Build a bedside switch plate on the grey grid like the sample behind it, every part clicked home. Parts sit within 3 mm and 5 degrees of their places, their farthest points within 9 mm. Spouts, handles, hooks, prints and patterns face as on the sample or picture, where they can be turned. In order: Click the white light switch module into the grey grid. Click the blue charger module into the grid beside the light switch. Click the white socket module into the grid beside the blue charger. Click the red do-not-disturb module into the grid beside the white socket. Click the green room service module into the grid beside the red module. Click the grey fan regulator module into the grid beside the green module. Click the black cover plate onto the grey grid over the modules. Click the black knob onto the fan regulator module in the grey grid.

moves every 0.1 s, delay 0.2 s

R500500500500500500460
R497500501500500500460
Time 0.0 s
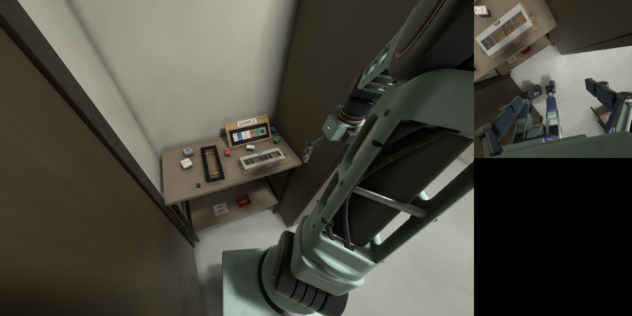C549 R586613351501600501600499506138e545502284

R492501503499500500460
R482502508499501500460
R472503513500502500460
R463503516500503500460
R458503518500504500500
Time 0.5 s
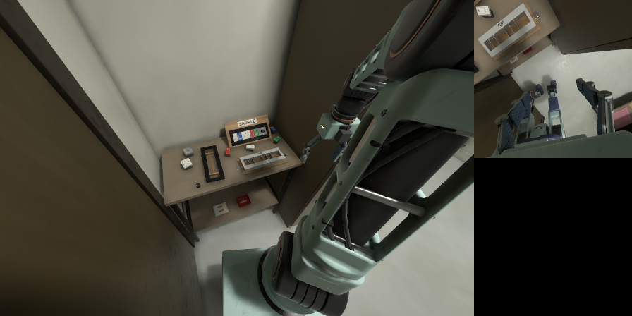C549 R580613354500600500600500505101e544502285

R455504519500504500500
R455504519500504500500
R455504520500505501500
R456504520500505501500
R455504520500504500500
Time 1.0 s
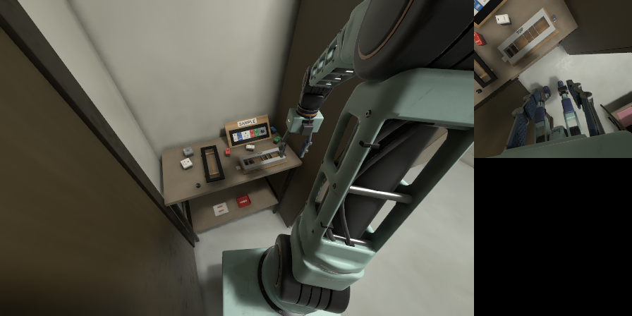C549 R554615365501600499600499496068e539503290

R454504519501504500500
R454504519501505501500
R457503519500505501500
R458503519500504500500
R462504517501503500500
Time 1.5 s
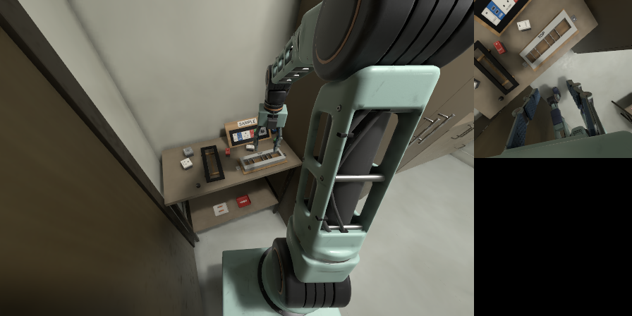C549 R529617376500600499599500487068e533507299

R470503513
R482502508
R490500504
R497500502
hold
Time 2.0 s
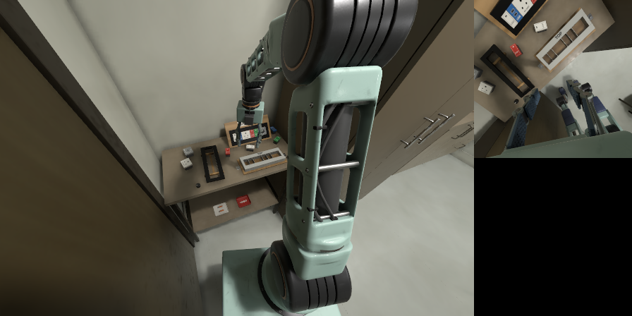C549 R515619382501600500599499484068e529510305

hold
hold
B504499500
B514495500
B528490500
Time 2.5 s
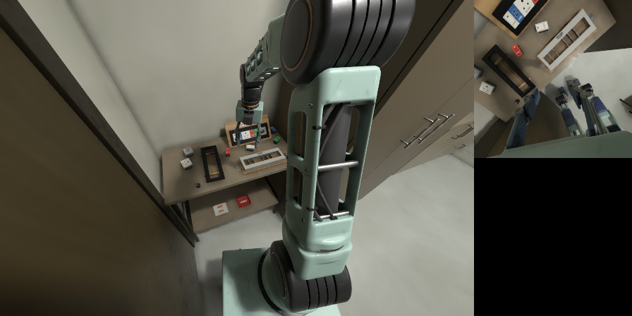C549 R515619383500600500599500484068e529510305

B541486500
B550483499
B555482499
B555482500
B551482500
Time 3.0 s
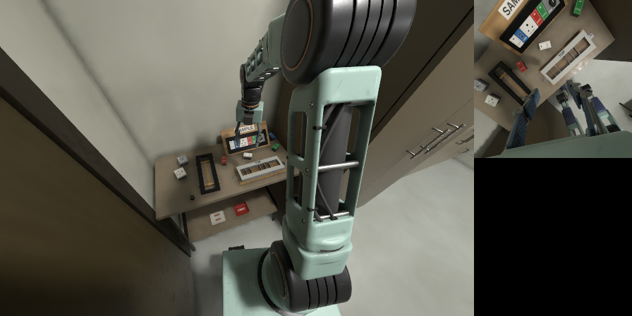C549 R515619382500600500599500484068e529510305

B544484500
B534488499
B523493499
hold
hold
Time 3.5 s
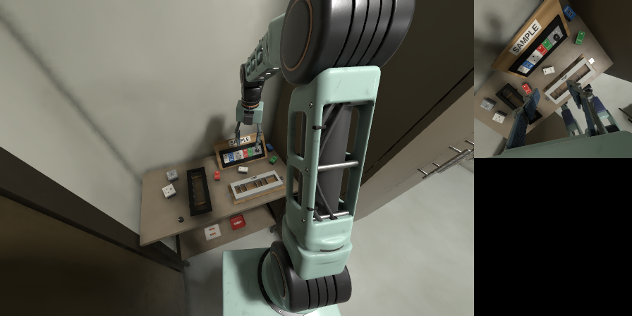C549 R515619382500600500599500484068e529510304

hold
R500500500
hold
hold
R500505500
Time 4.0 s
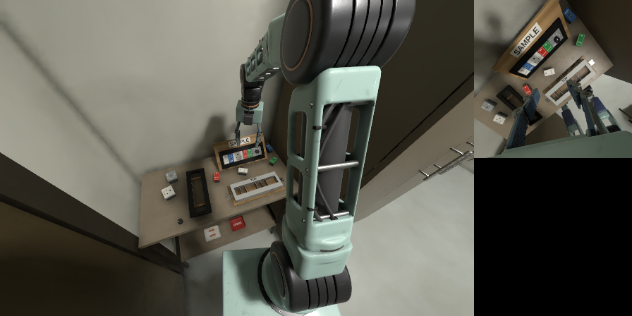C549 R515619382500600500599500484068e529510305

R499512501
R499523501
R498532502
R498541502
R497545502
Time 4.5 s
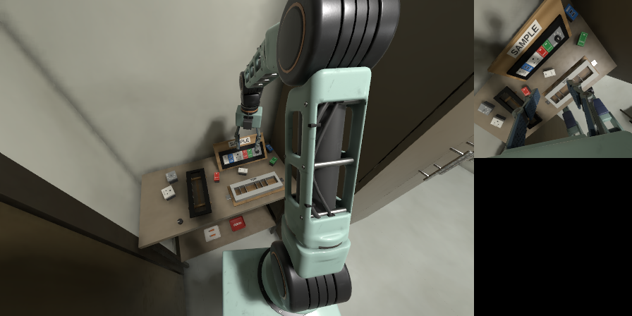C549 R515626383500600500599500484068e528511307

R497547502
R498546503
R498542502
R498536501
R499525501
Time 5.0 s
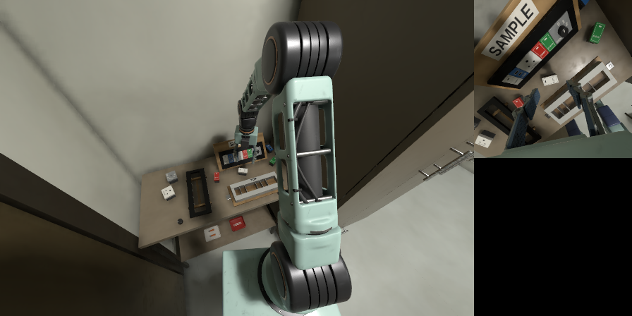C549 R514651384500600500599500484068e526520320

R500514501
R500506500
hold
R500500500
hold
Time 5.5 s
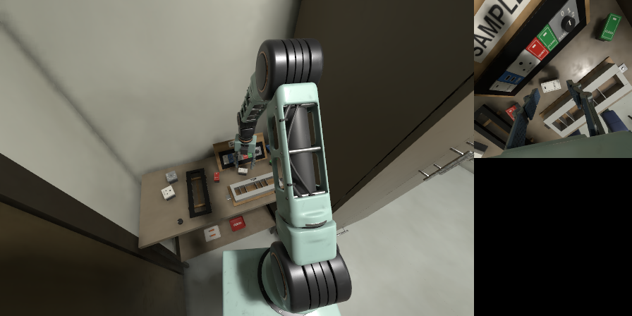C549 R513661385500600500599500484068e524526326

hold
R498504500
R497508500500501501500
R496513500
R497516500
R498514499
R500508500500500500460
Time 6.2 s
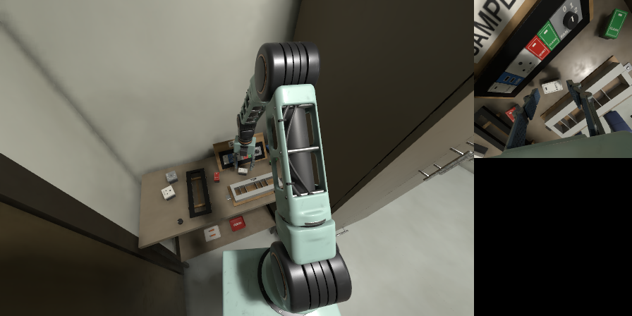C549 R512665385499600500599501483068e523529329

R500504500500500500460
R500502500500500500460
R500501500500500500460
R500500500500500500460
R500500500500500500490
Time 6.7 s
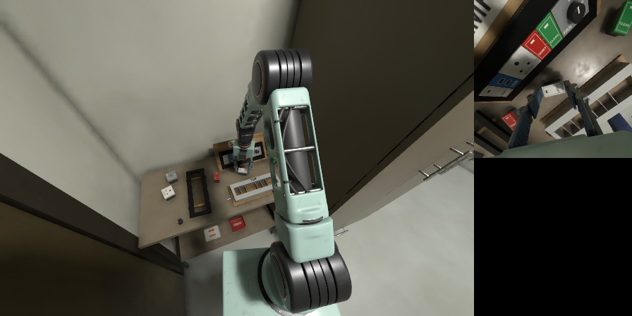C549 R511669384500600500599500483049e523531330

R500500500500500500490
R500500500500500500490
hold
hold
R500494499
R500486498500501500500
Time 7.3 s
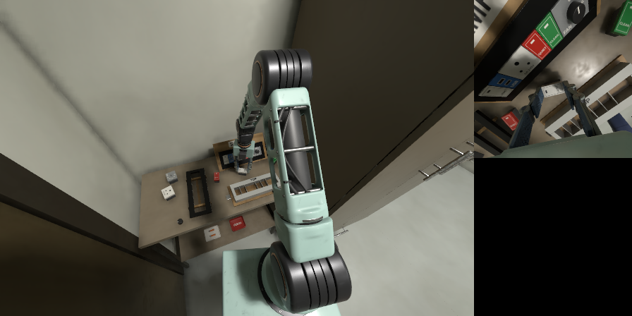C549 R511669385500600500599500483049e523531330

R499475494500504500500
R498468489500509500500
R496470482499519500500
R494478476499529499500
R493486471499533499500
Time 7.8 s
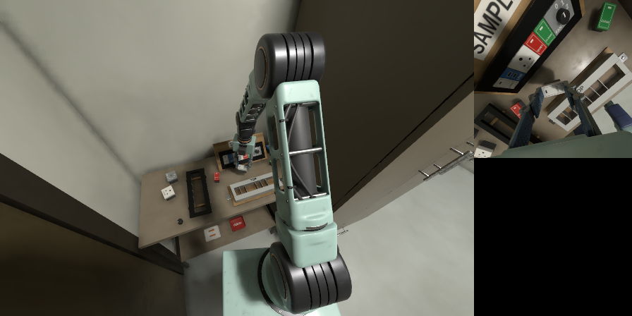C549 R510656380499600500595501468049e522521321

R492492467499534499500
R493497466500534500500
R493500466500534500500
R493503467499531500500
R493506469499527499500
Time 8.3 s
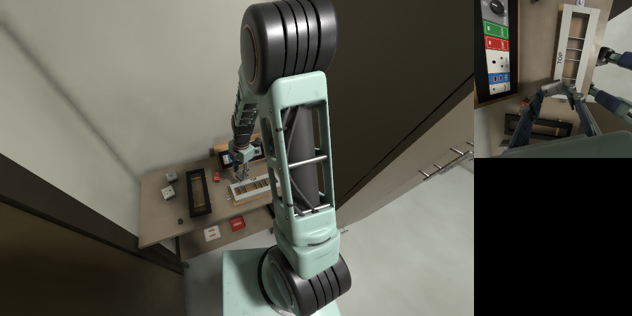C549 R506652362499600501556501417049e516513307

R495508478499517499500
R497509488
R499506495
hold
hold
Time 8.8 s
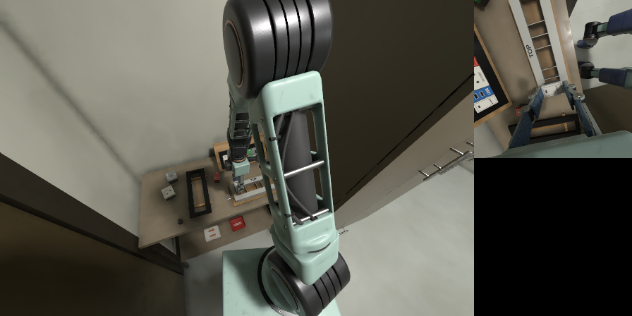C549 R504656352500600500533500406049e512512304

hold
R500504501501500500500
R501508501
R501509501
R500509501
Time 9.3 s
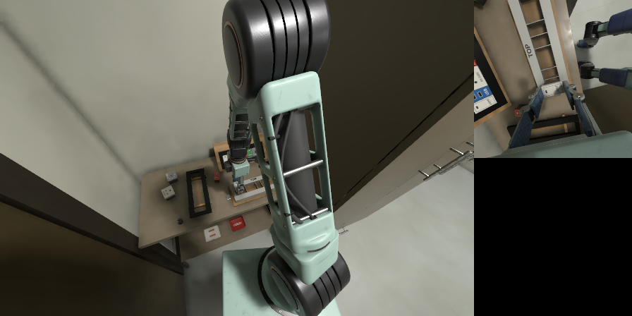C549 R504657352500600500533500406049e512513305

R500510500
R500512500
R500512500
R500512500
R500512500
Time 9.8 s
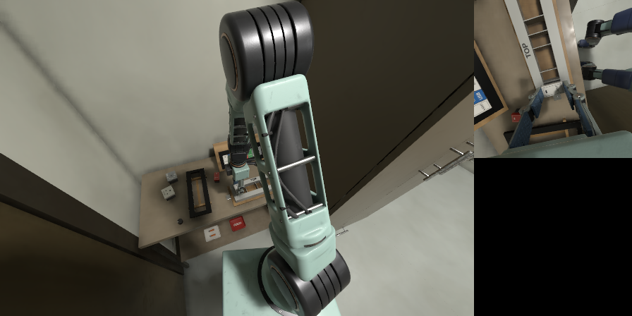C549 R504663352500600500533500406049e511516310

R500512500
R500514501
R500518500500500500500
R500519500
hold
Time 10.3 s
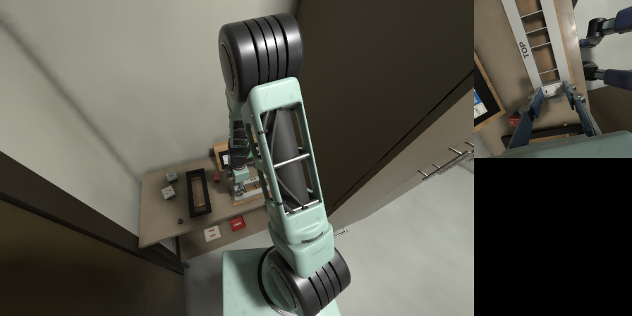C549 R504666353500600501533501406049e510518314

hold
hold
R500508500
R500501500
R500499500
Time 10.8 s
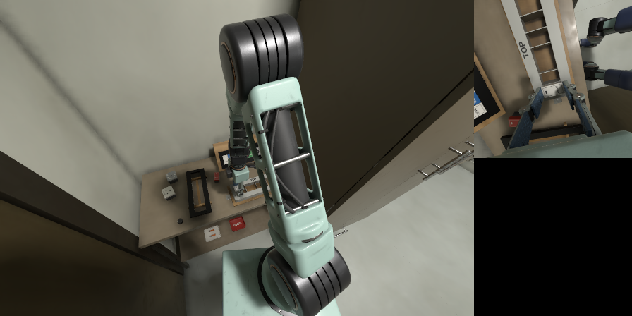C549 R504667353499600501533501406049e510518314

hold
hold
R500499501500500500517
R500500501
hold
hold
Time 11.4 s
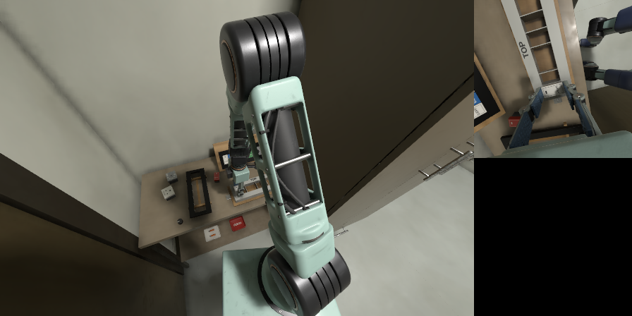C549 R504666352499600501533501406054e511518312

hold
hold
hold
R500494499
R500487499499500500503
R500475500
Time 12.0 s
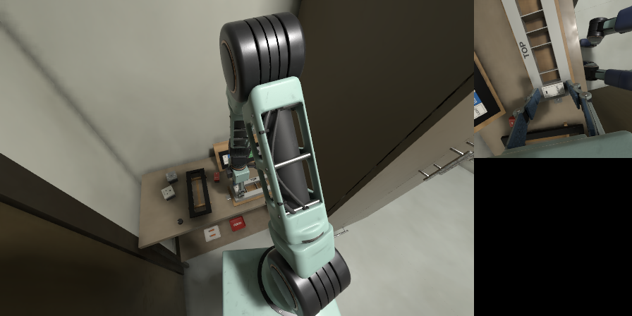C549 R504666352499600501533501406066e511517311

R501465502500500499500
R505458507
R509457515500499499500
R517466526
R522479535500499499500
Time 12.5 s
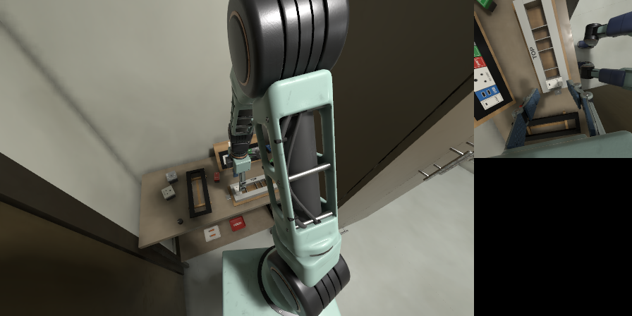C549 R506649354500600501533501406069e514510301

R525490541500499499500
R527497543500498499500
R527500543
R526501542501499499500
R527501543502499499500
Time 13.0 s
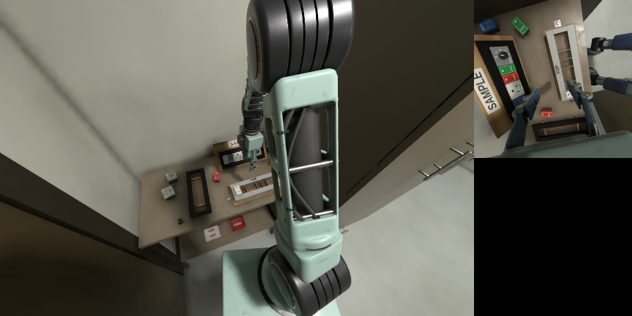C549 R520640377501600500536500407069e519514309

R527501544502498499500
R527500543
R527500542501499498500
R527500542501499498500
R526501543501499499500
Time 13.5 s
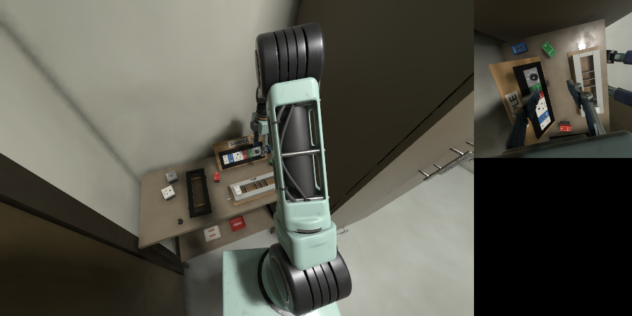C549 R535640400504600501538500408069e523525324

R527503543501499499500
R526508542501498499500
R523519537
R519530531502499499500
R512536520
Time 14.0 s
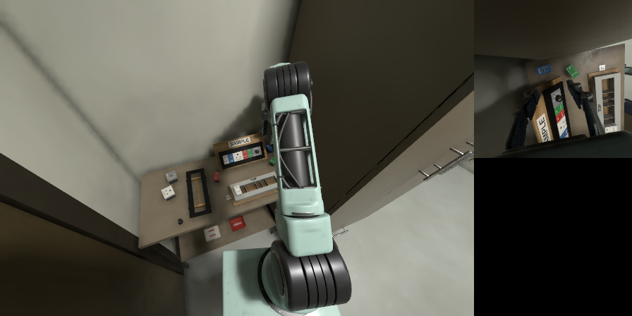C549 R548643421505600501541499409069e529539337

R505537510
R501529504
R500517501
R500507500
R499502500
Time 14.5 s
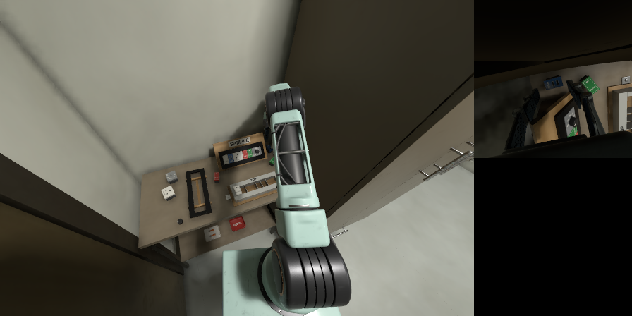C549 R553660428506600503541500409069e534556347

hold
hold
hold
hold
R502504500500499500500
R503509500
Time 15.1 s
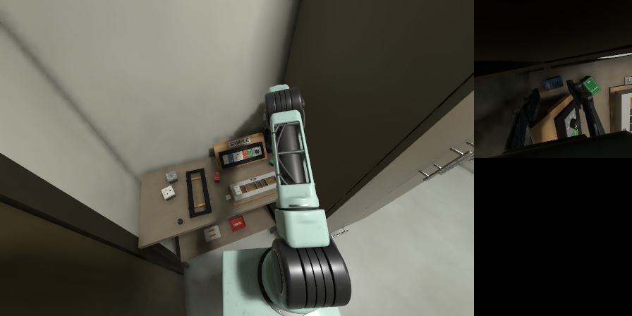C549 R552661428506600503541500409069e533556347

R503514500
R502516500500499500500
R501513500
R500509500500500500460
R500505500500500500460
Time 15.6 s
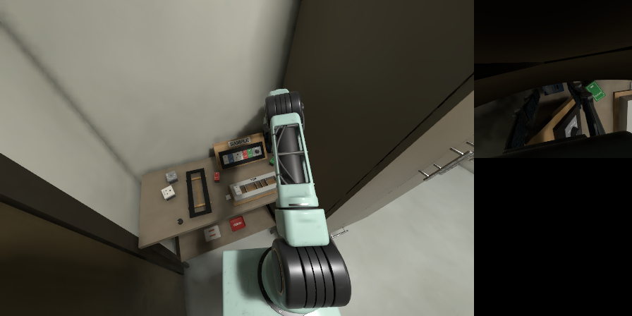C549 R554667428506600503543500410069e534559348

R500502500500500500460
R500500500500500500460
R500500500500500500460
R500500500500500500490
R500500500500500500490
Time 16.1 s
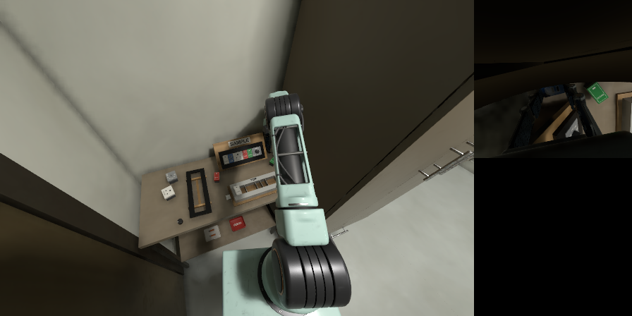C549 R554669428506600503543500410049e535561348

R500500500500500500490
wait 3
R500494500
R500485500
R500470500500499500500
R500459500499495500500
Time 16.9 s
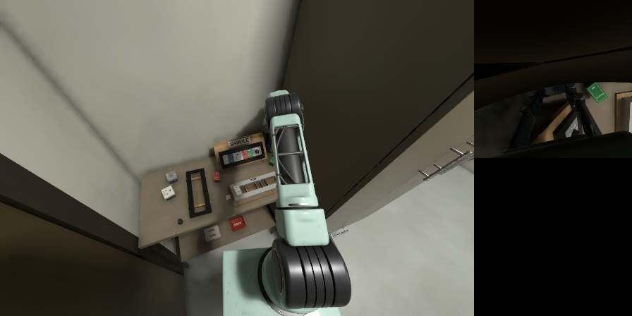C549 R554666428506600503543500410049e534559348

R500451499498486500500
R499451496498476500500
R494457490498470501500
R490464483497466501500
R486474475497465501500
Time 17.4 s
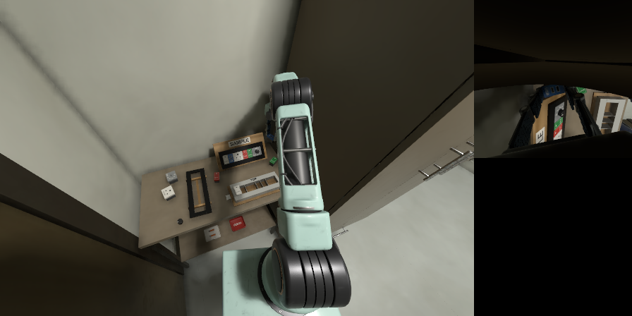C549 R552642426505600503570499428049e536545341

R483483470498466501500
R481491466498465501500
R480496464498464501500
R480500464498465502500
R479500464498465502500
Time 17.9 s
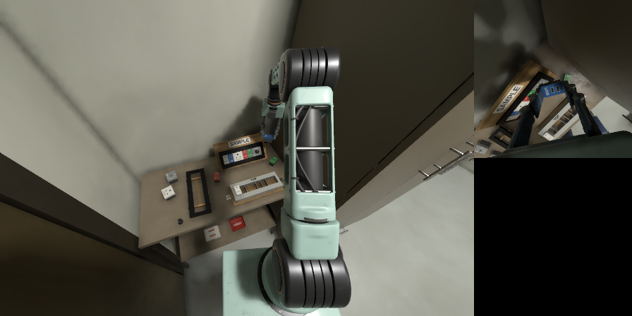C549 R543633409503600502599498488049e536527328

R480500465498465502500
R480500464498465502500
R480500464499465502500
R480499465499466502500
R480499464499465502500
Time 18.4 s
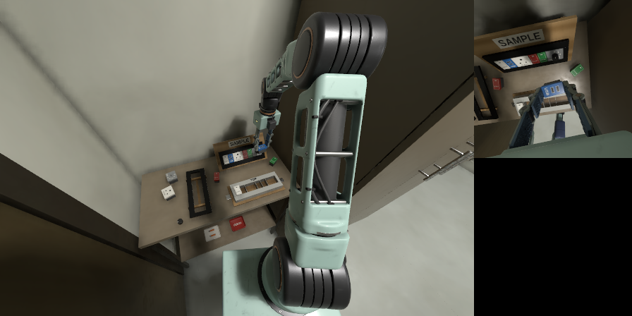C549 R532633390499600500585501552049e537516315

R480500464500465502500
R480500465500465503500
R480500464500465503500
R480503464500465502500
R481509465500465502500
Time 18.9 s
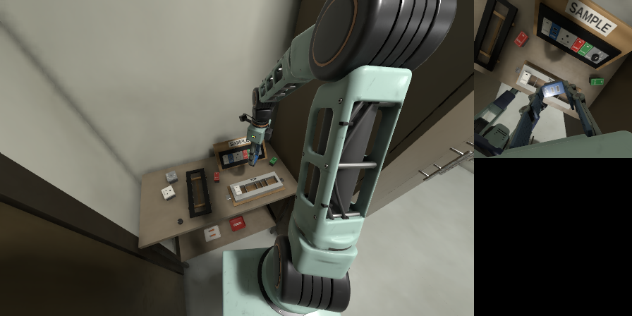C549 R521633370495600499534502594049e539509303

R483520470500465502500
R486529476501467502500
R490538483501474502500
R495541491501483501500
R498533497500491501500
